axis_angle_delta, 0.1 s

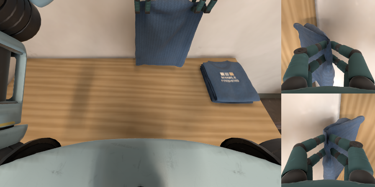R 624 -227 433, 57 -1 -82, -82 0 -57, 3, tips 18 -11 128, 19 8 128, -19 10 129, -19 -8 129. L 623 -6 432, 57 -1 -82, 82 -1 57, 0, tips 18 8 128, 19 -8 128, -19 -9 128, -19 10 129. Base. Head 0 62. Camera 119 2 635, 47 0 -88, 0 -100 0

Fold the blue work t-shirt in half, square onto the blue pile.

right position: 0.0 -0.2 0.0; rotation: 0.89 -0.15 -0.42 0.3; gripper: 0.0; thumb: 0.1 2.5 -1.5; index: 0.0 -3.6 -2.9; middle: 0.0 -3.7 -3.0; ring: 0.0 3.7 -3.0
left position: 0.0 -0.2 0.0; rotation: 0.72 -0.31 -0.62 0.1; thumb: 0.1 -2.5 -1.6; index: 0.0 3.6 -2.9; middle: 0.0 3.7 -3.0; ring: 0.0 -3.9 -3.1
base: 0.0 -4.1 0.0
head: -0.1 -0.1
